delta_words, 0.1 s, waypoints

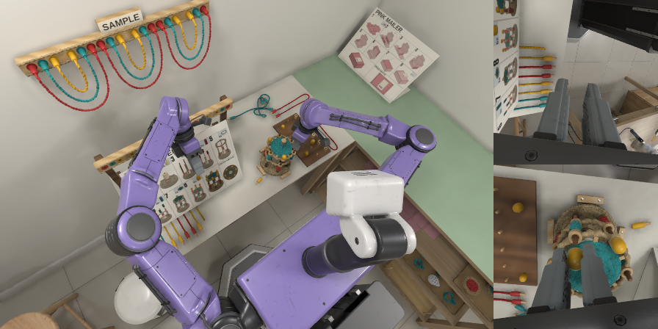R 283 885 537, 0 100 0, -62 0 -78, 17. L -88 783 367, 28 87 -41, 50 -50 -71, 19. Base. Camera 1096, 8 89 44, 100 -9 0

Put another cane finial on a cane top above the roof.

R down 7 tipaway 0 close 4 L right 1 tipaway 0 B500500500
